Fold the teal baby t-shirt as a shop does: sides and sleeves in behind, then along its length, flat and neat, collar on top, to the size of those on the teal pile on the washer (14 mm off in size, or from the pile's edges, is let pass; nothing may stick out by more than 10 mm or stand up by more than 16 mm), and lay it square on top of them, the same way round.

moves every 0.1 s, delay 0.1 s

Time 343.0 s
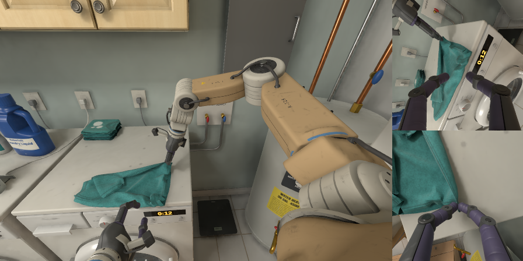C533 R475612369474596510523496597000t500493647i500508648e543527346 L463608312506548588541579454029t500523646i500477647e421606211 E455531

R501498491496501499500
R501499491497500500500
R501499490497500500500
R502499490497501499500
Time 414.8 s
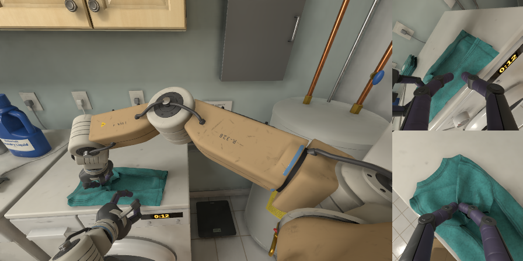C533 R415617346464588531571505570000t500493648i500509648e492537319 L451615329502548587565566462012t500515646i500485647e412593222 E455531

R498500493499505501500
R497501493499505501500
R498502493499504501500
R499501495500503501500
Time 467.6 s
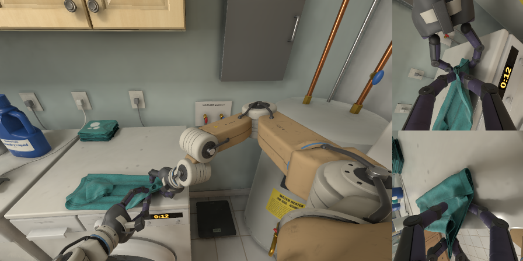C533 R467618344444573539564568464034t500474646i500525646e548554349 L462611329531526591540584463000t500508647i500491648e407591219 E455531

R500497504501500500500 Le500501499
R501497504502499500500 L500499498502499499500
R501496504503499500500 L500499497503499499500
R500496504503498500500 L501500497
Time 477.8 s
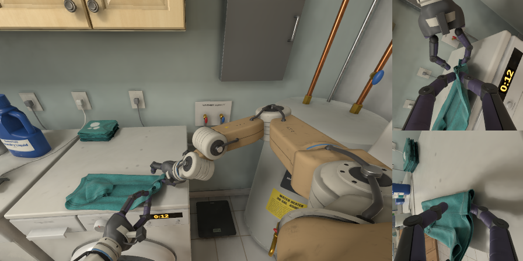C533 R468616352441567545566572480034t500474646i500525646e557556348 L463612328529517594543586472000t500508647i500491648e409595216 E455531

R500503488493504500500 L500494501494501502500e493486509
R499502487493504500500 L500494502494502502500
R499501487494504499500 L499495501494502502500
R498501486494503499500
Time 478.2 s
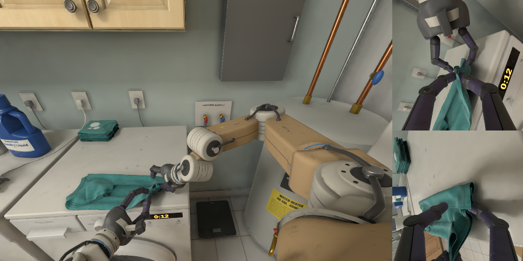C533 R467618347443571542564570469034t500474646i500525646e552556349 L463611329530526592540584464000t500508647i500491648e406590219 E455531

R497500487495503499500 L500497499
R494499490
R492498492
R494498495500500500500
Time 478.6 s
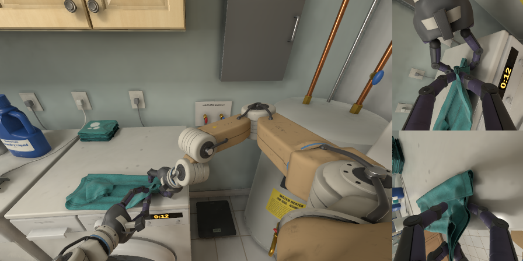C533 R465618343444573540564568464034t500474646i500525646e545555349 L463610329530527592540584462000t500508647i500491648e406590219 E455531

R498498498
hold
hold
hold
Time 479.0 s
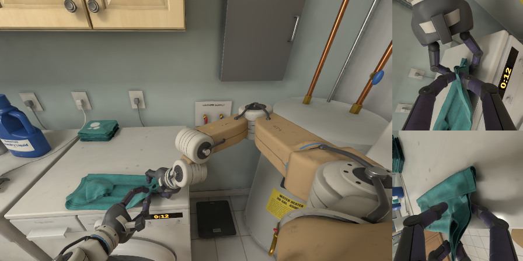C533 R465618343444573540564568464034t500474646i500525646e545555349 L463610329530527592540584462000t500508647i500491648e406590219 E455531

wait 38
R499498500501500500500
R498499502502499500500
R499499505502499500500
R500498507503499500500
R501497508504498500500 L501500498501500500500
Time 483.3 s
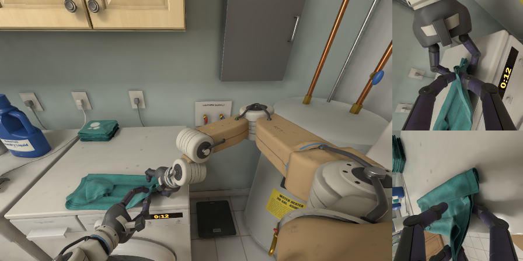C533 R464618346444572541564569467034t500474646i500525646e546556349 L463610329530527592540584462000t500508647i500491648e406590219 E455531

R501497509505497500500 L501502496502499501500
R501497509505497500500 L502503496503499501500
R501497508506497500500 L502502496503499501500
R501497507506496500500 L502502496503499501500
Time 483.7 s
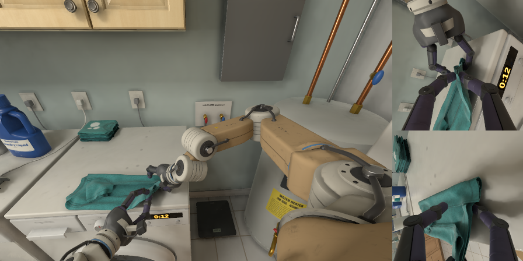C533 R464618350442569544566571475034t500474646i500525646e551557349 L463612328529524593539585466000t500508647i500491648e407592218 E455531

R502497508506496501500 L501503496503499501500
R502496507506496501500 L501503496503499500500
R501496505506497500500 L502502497503498500500
R501496503505497500500 L502502496503498501500
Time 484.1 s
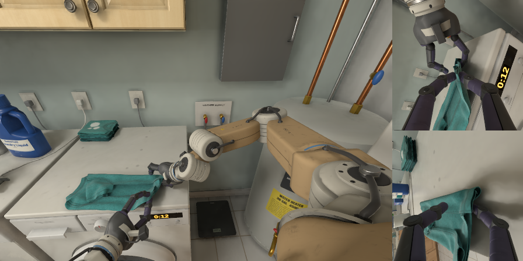C533 R465617353440566546567573484034t500474646i500525646e555558348 L464613327527521594539587469000t500508647i500491648e408594217 E455531

R501497503504498501500 L502502496503499501500
L501501497
hold
hold
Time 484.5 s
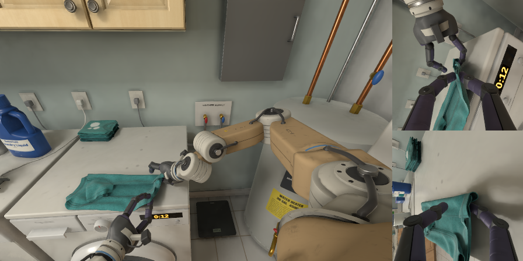C533 R465617355439563547567574488034t500474646i500525646e558559348 L464614327526518595539588472000t500508647i500491648e410596216 E455531

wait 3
Rt500503499i500497499
R500499499t500508498i500489497
R501500499501499499500t500504500i500496500
Rt500503501i500498501
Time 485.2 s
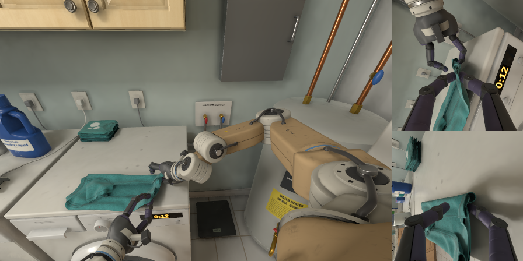C533 R465617355439563547567573489022t500480645i500519645e559559348 L464614327526518595539588472000t500508647i500491648e410596216 E455531

R502500498500500500500t500500501
Rt500504499i500494499
R502500498t500504500i500496500
Rt500504500i500496500
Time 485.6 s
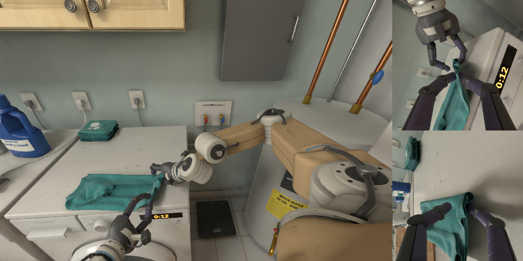C533 R466618355439563547567573489019t500482645i500517646e559559348 L464614327526518595539588472000t500508647i500491648e410596216 E455531

R501500498t500500501i500499500
Rt500506498i500491497
R502499499t500505500i500496501
R502499499
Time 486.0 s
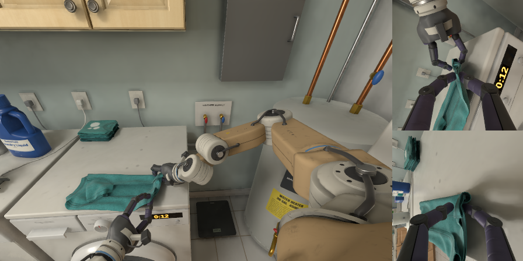C533 R466618355439563547567573489008t500487645i500512645e560560347 L464614327526518595539588472000t500508647i500491648e410596216 E455531

R502500498t500502501i500499502
Rt500504500i500496500
R501499498t500505500i500494500
Rt500505500i500494500
